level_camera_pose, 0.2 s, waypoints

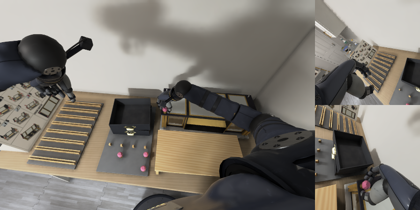R 41 625 462, 8 99 -8, -67 11 73, 34, tips 15 22 124, 23 71 125, 6 72 125, -10 42 59, -22 40 54. L -297 352 315, 0 100 -1, 82 0 -57, 29, tips 15 -25 124, 24 -68 125, 7 -69 125, -10 -40 66, -21 -39 60. Base. Head -25 52. Camera 826, 0 79 62, 100 0 0
R510656365508599492433511573034t500500500i500500500m500500500r500500500l500500500 L426588329500600499582500443029t500500500i500500500m500500500r500500500l500500500 B500500500 E500500

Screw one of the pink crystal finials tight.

R510656366511599499401511503036t500499500i500501500m500501500r500499506l500500504 L426588329500600500582500443029r500501499
